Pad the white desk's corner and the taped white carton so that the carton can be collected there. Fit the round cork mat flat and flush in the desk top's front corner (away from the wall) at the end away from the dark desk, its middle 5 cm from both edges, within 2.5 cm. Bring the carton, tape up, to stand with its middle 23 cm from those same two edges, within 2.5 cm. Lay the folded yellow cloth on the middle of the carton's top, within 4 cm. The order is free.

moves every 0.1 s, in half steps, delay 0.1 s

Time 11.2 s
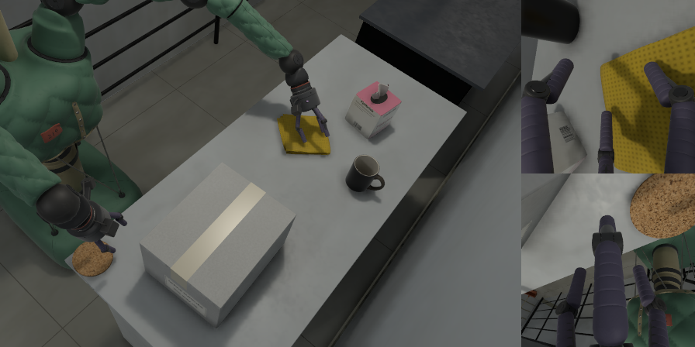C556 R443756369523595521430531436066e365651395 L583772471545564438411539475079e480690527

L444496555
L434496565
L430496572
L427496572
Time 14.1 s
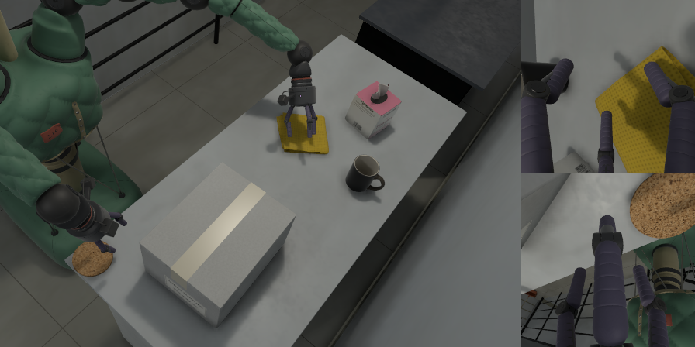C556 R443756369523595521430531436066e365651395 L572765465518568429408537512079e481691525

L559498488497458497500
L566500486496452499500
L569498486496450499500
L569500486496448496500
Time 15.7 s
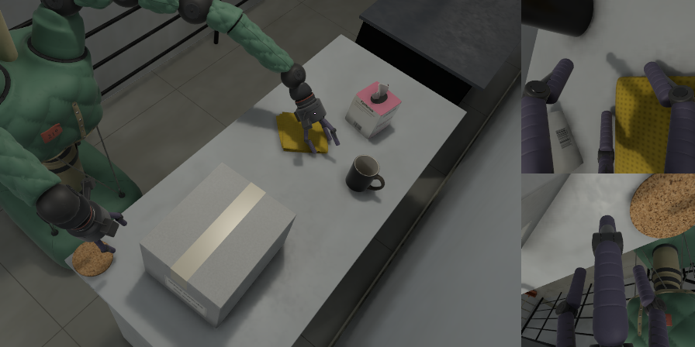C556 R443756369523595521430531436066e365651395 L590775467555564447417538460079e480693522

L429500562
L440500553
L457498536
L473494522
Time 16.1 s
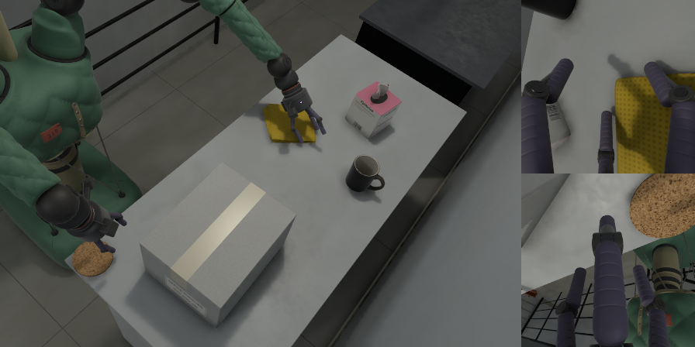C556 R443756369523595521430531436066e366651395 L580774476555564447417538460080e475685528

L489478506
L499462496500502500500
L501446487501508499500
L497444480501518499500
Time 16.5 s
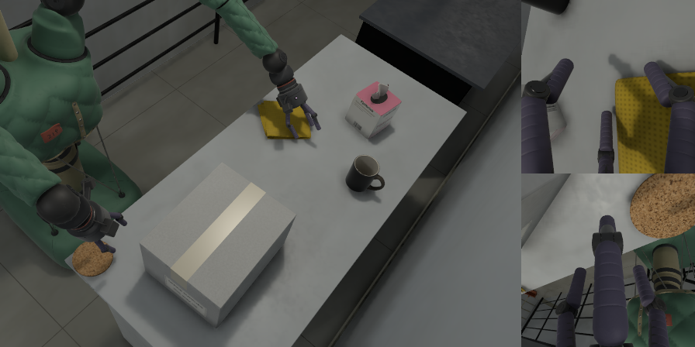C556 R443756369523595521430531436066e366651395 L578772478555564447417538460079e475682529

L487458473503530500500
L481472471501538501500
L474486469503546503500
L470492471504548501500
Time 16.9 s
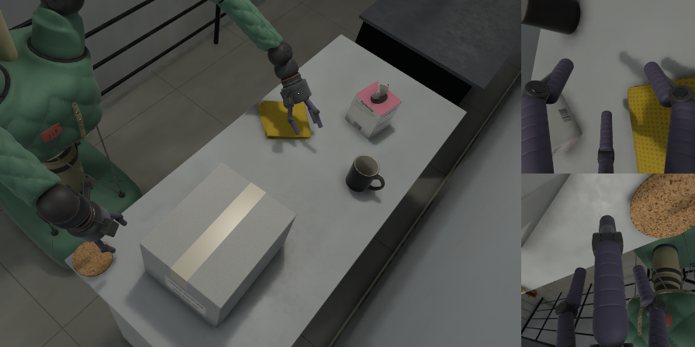C556 R443756369523595521430531436066e366651395 L577766473546565440411538474079e476681529

L468492469504550501500
L466494469504550501500
L467494471503550503500
L469494472503548503500
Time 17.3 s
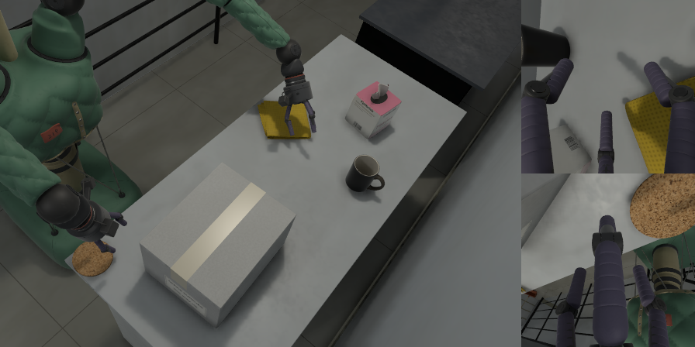C556 R443756369523595521430531436066e365651395 L572765469528567431407538499079e479686527

L474494478501538501500
L479494485501528501500
hold
hold
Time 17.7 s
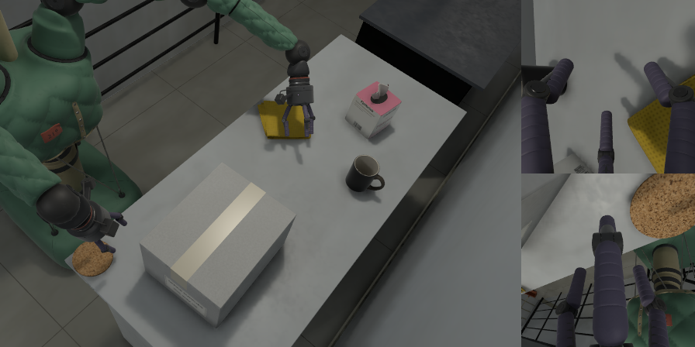C556 R443756369523595521430531436066e365651395 L568765465513568428409537518079e481691525

L494496497500504500500
hold
hold
hold
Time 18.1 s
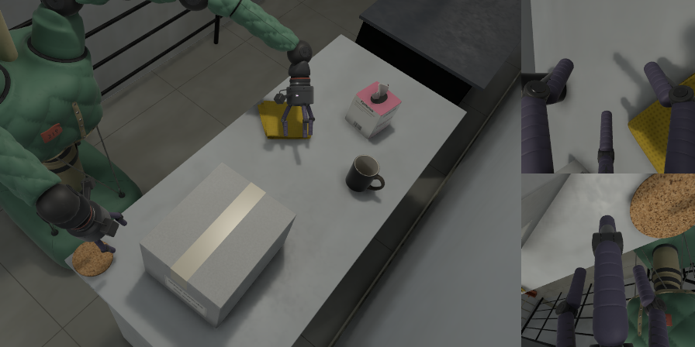C556 R443756369523595521430531436066e365651395 L568765465511568428409536521079e481692525

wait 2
L499504499500498500500
L501512496500496500500
L507530493500492500500
L510542490501490499500
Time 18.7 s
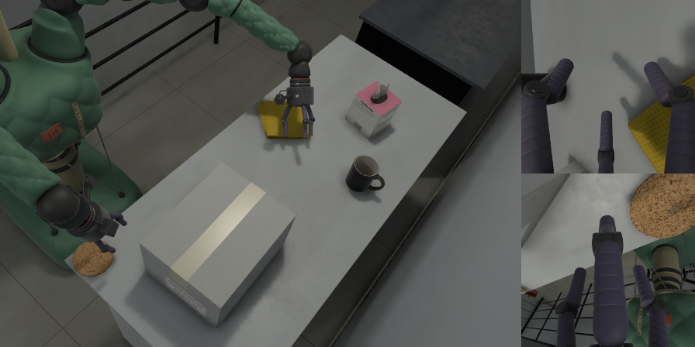C556 R443756369523595521430531436066e365651395 L568766465511568428409536520079e481693524

L510546490500488500500
L508538497500488500500
L507526515499488499500
L506512537499484499500
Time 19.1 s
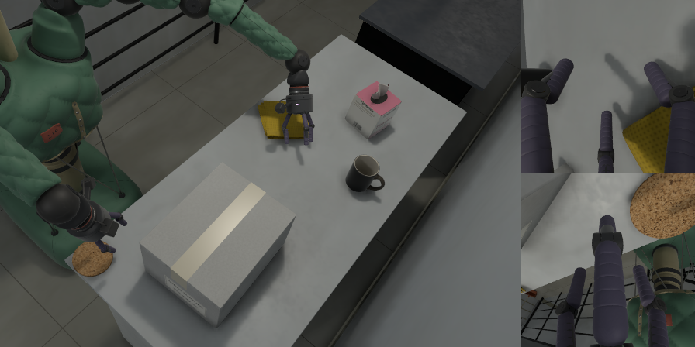C556 R443756369523595521430531436066e365651395 L570774463516568428408536514079e481698523

L508502564497476497500
L510496585494466497500
L508496600493456496500
L504496607491452497500
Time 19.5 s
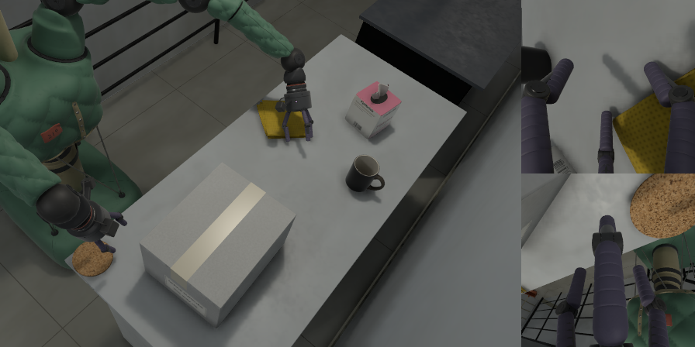C556 R443756369523595521430531436066e365651395 L572775473526566430407538501079e480692531

L497498603493452496500
L491498595493458496500
L491500575496466496500
L491500552497478497500
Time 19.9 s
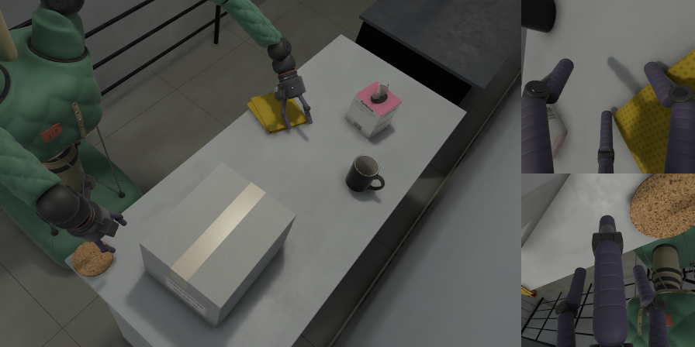C556 R443756369523595521430531436066e366651395 L573774488544562435411539477079e475684539

L493498530499486499500
L496492513
L497476503
L494458503500502497503
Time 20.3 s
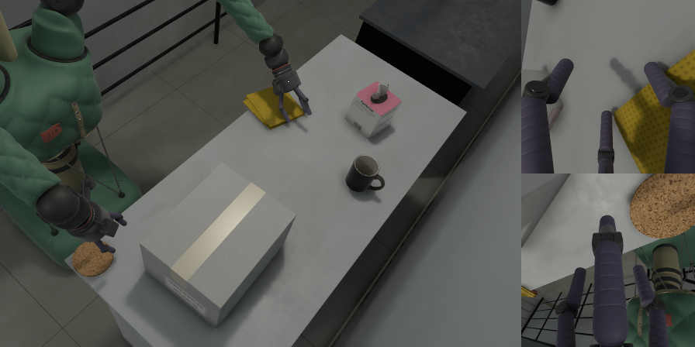C556 R443756369523595521430531436066e366651395 L572774494550561439414539469079e473682540

L480444517496504496503
L458446540491504492504
L432462567486506489500
L414474589480506486505
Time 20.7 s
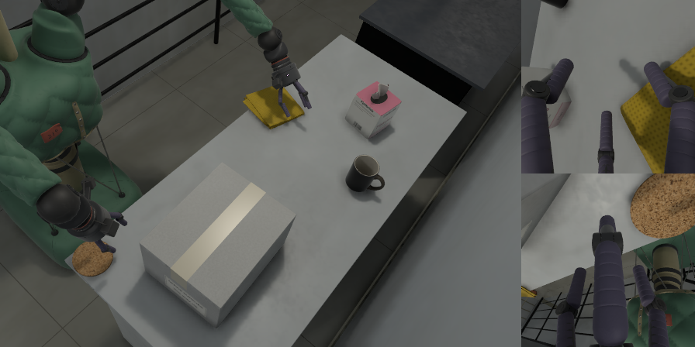C556 R443756369523595521430531436066e366651395 L569767497551558437414541469079e469676544

L401482602477508483500
L397486609476508482507
L393488610476508482500
L393490610477508483500
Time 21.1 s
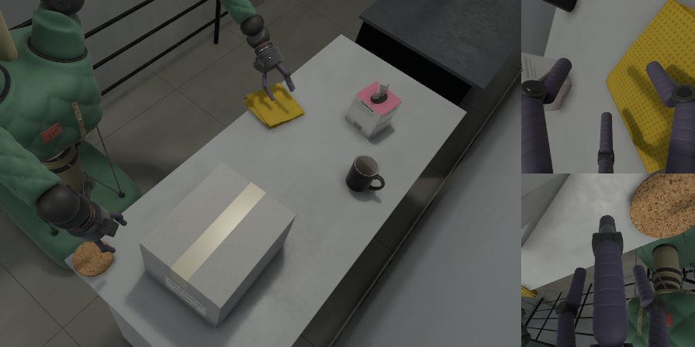C556 R443756369523595521430531436066e366651395 L554765513552546429416544467086e461673555

L398496605479508485500
L408508595481508485500
L427536575484506487500
L447566554
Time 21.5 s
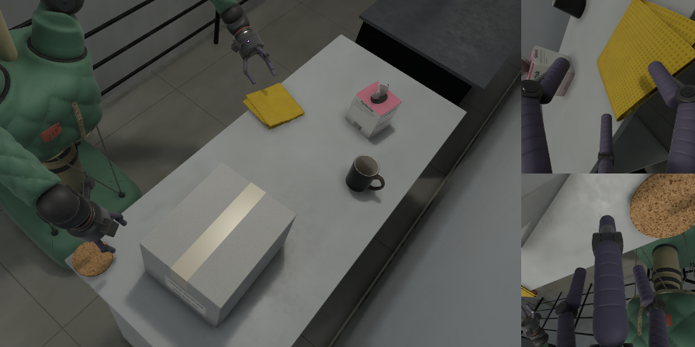C556 R443756369523595521430531436066e366651395 L539765529553534422419547465086e455676565

L468590533493502496500
L480598520
L489586511499502499500
L492564509
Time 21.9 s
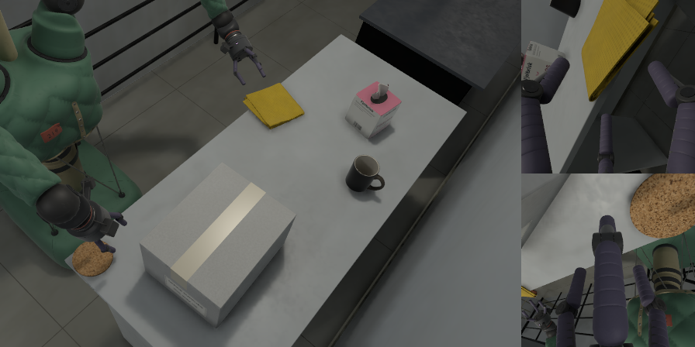C556 R443756369523595521430531436066e366651395 L534779535553529420420548464086e458689569

L494538506
hold
hold
hold
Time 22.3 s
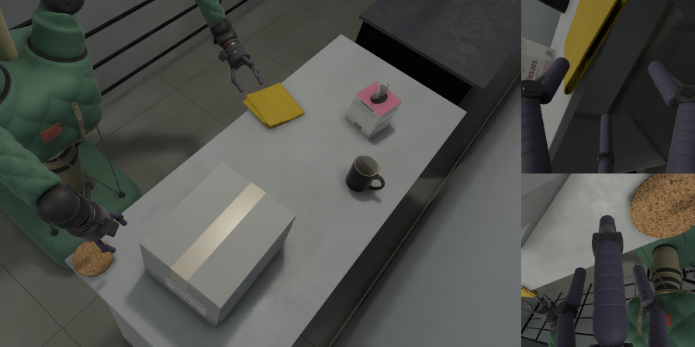C556 R443756369523595521430531436066e366651395 L534786536552529420420548465086e458693570

hold
L499496499
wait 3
L499494499
hold
hold
L493496487
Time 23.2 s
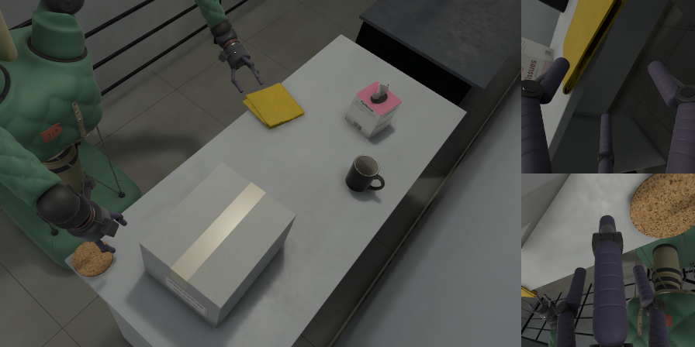C556 R443756369523595521430531436066e366651395 L534786535552529420420548465086e459693570

L487496476
L485496458
L491496446
L505496441
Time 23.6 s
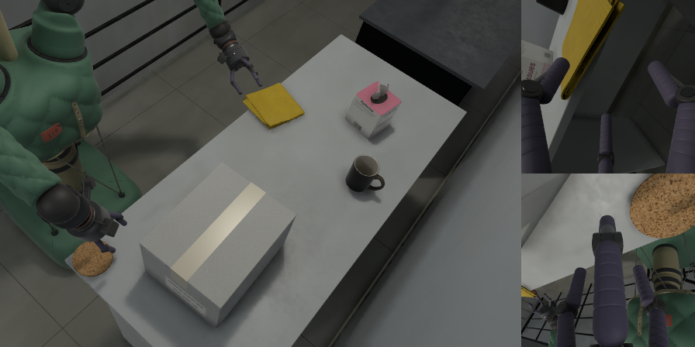C556 R443756369523595521430531436066e366651395 L533786531553529420420548465086e459692568

L519496440
L525496449
L522494460500500500475
L515488473
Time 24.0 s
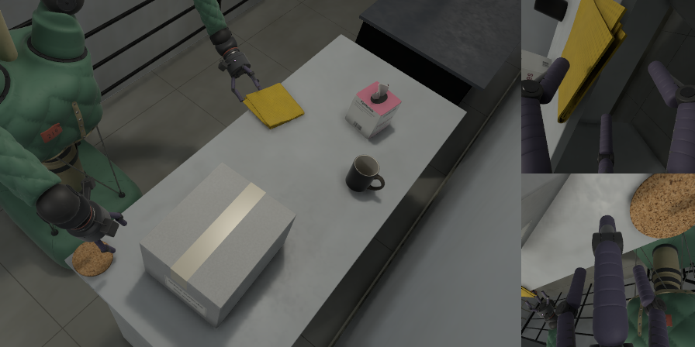C556 R443756369523595521430531436066e366651395 L535786523552529420420548465086e461692564

L508476483500500500460
L504464490500500500460
L501456496500500500460
L499464499500500500469
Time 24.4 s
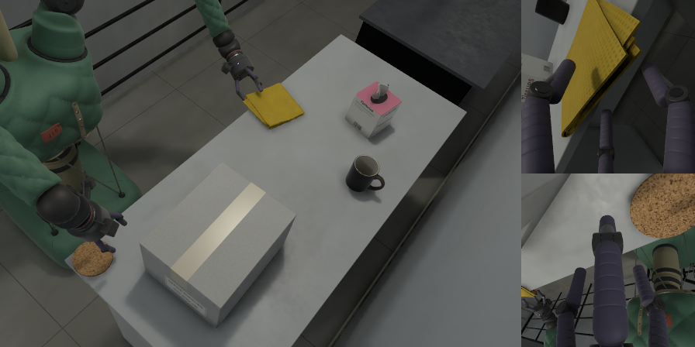C556 R443756369523595521430531436066e366651395 L537783520552529420420548465057e461689562

hold
hold
L497494500500500500460
hold
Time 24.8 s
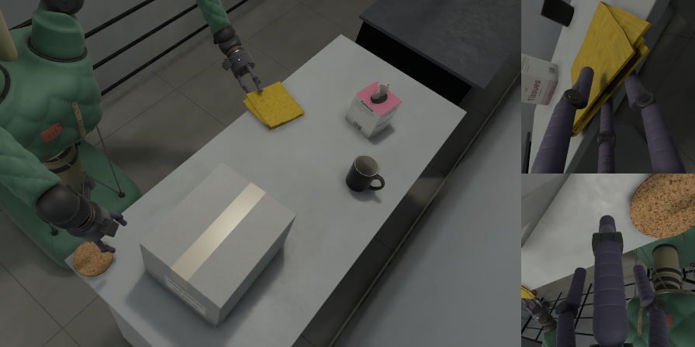C556 R443756369523595521430531436066e366651395 L537780520552529420419548465034e460687562

hold
hold
hold
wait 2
L499488499
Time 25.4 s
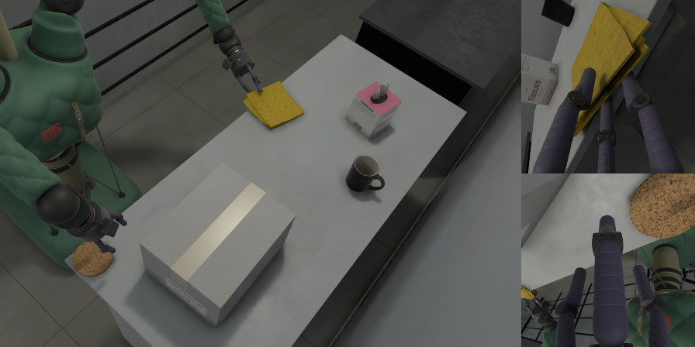C556 R443756369523595521430531436066e366651395 L537780520552529420420548464031e460687562

L500476497
L503454494
L503434489
L503412480500502497500
